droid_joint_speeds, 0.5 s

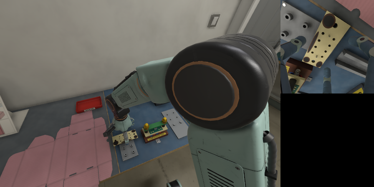R joints -22 13 113 -6 43 25, 384 156 48, 0 0 -100, 100 1 0, 94, tips 0 -55 147, 47 28 146, -48 27 147. Torso joints 153. Base. Camera 61 181 611, 70 -26 -66, -34 -94 0

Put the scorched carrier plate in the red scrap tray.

[0.01, 0.07, 0.02, -0.01, -0.09, 0.01, 0.39, 0.000, 0.000, -0.001, 0.000, 0.000, -0.002, 0.001, 0.001, -0.001, 0.000, 0.000, 0.000, 0.000]
